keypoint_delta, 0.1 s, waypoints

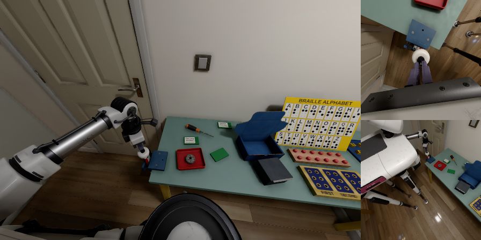R -184 475 311, 0 100 0, 50 0 -87, 8. Base. Camera 654, 0 70 71, 100 0 0

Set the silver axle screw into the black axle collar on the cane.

R502511501505501494497501507 B499500500
